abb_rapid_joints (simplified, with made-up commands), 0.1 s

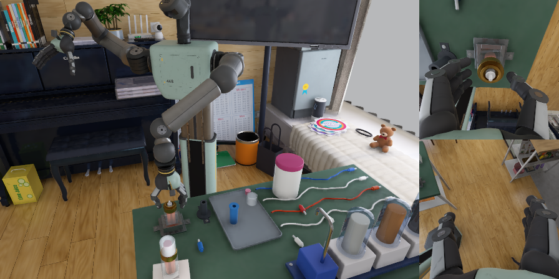R joints 69 123 -22 131 -77 24 -167, 360 -492 544, 68 -6 -73, 18 -95 24, 126, tips 0 -75 145, 23 74 147, 0 74 147, -23 74 147. L joints 99 9 -127 69 -58 21 -88, 619 96 117, -1 0 -100, 47 -88 -1, 65, tips 0 42 145, 23 -40 147, 0 -41 147, -23 -40 147. Torso joints 921. Base. Camera 1361 438 838, -85 -21 -48, -23 97 -1
T_ROB_R: MoveAbsJ [69.0,123.1,-21.5,131.2,-77.4,24.3,-167.3], v10, fine, tool0;
T_ROB_R: g_MoveTo 126.1;
T_ROB_R: Set_thumb [0.0,-75.3,145.1];
T_ROB_R: Set_index [23.0,73.6,146.7];
T_ROB_R: Set_middle [0.0,73.6,146.7];
T_ROB_R: Set_ring [-23.0,73.6,146.7];
T_ROB_L: MoveAbsJ [98.6,8.7,-127.5,69.3,-58.4,20.5,-88.3], v10, fine, tool0;
T_ROB_L: g_MoveTo 65.3;
T_ROB_L: Set_thumb [0.0,42.4,145.0];
T_ROB_L: Set_index [23.0,-40.5,146.8];
T_ROB_L: Set_middle [0.0,-40.6,146.8];
T_ROB_L: Set_ring [-23.0,-40.4,146.6];
Set_torso [920.8];
Set_base [0.0,0.0,0.0];

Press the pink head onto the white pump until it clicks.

T_ROB_R: MoveAbsJ [69.0,123.1,-21.3,131.4,-77.4,24.4,-167.1], v10, fine, tool0;
T_ROB_L: MoveAbsJ [100.7,14.8,-123.9,77.2,-61.7,17.3,-77.8], v400, fine, tool0;
T_ROB_L: g_MoveTo 51.4;
T_ROB_L: Set_thumb [0.0,33.4,145.0];
T_ROB_L: Set_index [23.0,-31.5,146.8];
T_ROB_L: Set_middle [0.0,-32.6,146.8];
T_ROB_L: Set_ring [-23.0,-31.4,146.6];
Set_base [0.0,0.1,0.0];
